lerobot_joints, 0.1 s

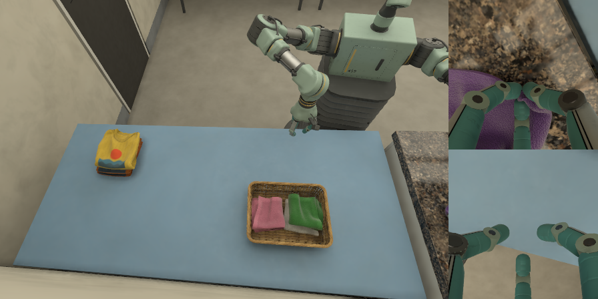R joints 132 43 -124 107 -94 92 -63, 476 -243 1009, 8 0 -100, 0 -100 0, 36, tips 0 -26 146, 23 13 146, -23 13 146. L joints 101 27 -119 36 -95 95 -107, 681 361 902, 9 2 -100, 10 -99 -1, 4, tips 0 8 146, 7 -6 147, -10 -8 145. Torso joints 280. Base. Camera 1075 -335 1835, -46 -19 -87, -26 96 -7
{"right_j1.pos": 131.9, "right_j2.pos": 42.9, "right_j3.pos": -123.6, "right_j4.pos": 107.5, "right_j5.pos": -93.8, "right_j6.pos": 91.8, "right_j7.pos": -63.5, "right_grip.pos": 25, "right_thumb_x.pos": 0.0, "right_thumb_y.pos": -26.2, "right_thumb_z.pos": 146.3, "right_index_x.pos": 22.6, "right_index_y.pos": 13.1, "right_index_z.pos": 146.5, "right_middle_x.pos": -22.6, "right_middle_y.pos": 12.8, "right_middle_z.pos": 146.5, "left_j1.pos": 101.2, "left_j2.pos": 26.6, "left_j3.pos": -119.3, "left_j4.pos": 36.1, "left_j5.pos": -94.5, "left_j6.pos": 94.5, "left_j7.pos": -106.8, "left_grip.pos": 3, "left_thumb_x.pos": 0.0, "left_thumb_y.pos": 8.1, "left_thumb_z.pos": 146.3, "left_index_x.pos": 7.0, "left_index_y.pos": -5.8, "left_index_z.pos": 146.6, "left_middle_x.pos": -10.5, "left_middle_y.pos": -8.1, "left_middle_z.pos": 144.9, "t1.pos": 280.0, "forward.pos": 0.0, "left.pos": 0.0, "turn_left.pos": 0.0}

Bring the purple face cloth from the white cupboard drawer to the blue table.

{"right_j1.pos": 131.9, "right_j2.pos": 42.9, "right_j3.pos": -123.6, "right_j4.pos": 107.4, "right_j5.pos": -93.9, "right_j6.pos": 91.8, "right_j7.pos": -63.5, "right_grip.pos": 26, "right_thumb_x.pos": 0.0, "right_thumb_y.pos": -26.3, "right_thumb_z.pos": 146.3, "right_index_x.pos": 22.6, "right_index_y.pos": 13.2, "right_index_z.pos": 146.4, "right_middle_x.pos": -22.7, "right_middle_y.pos": 12.7, "right_middle_z.pos": 146.4, "left_j1.pos": 107.0, "left_j2.pos": 32.0, "left_j3.pos": -119.3, "left_j4.pos": 50.1, "left_j5.pos": -96.7, "left_j6.pos": 92.0, "left_j7.pos": -97.9, "left_grip.pos": 27, "left_thumb_x.pos": 0.0, "left_thumb_y.pos": -23.2, "left_thumb_z.pos": 123.2, "left_index_x.pos": -28.1, "left_index_y.pos": 16.5, "left_index_z.pos": 110.3, "left_middle_x.pos": 22.9, "left_middle_y.pos": 13.0, "left_middle_z.pos": 113.9, "t1.pos": 280.0, "forward.pos": -0.1, "left.pos": -0.2, "turn_left.pos": 0.0}
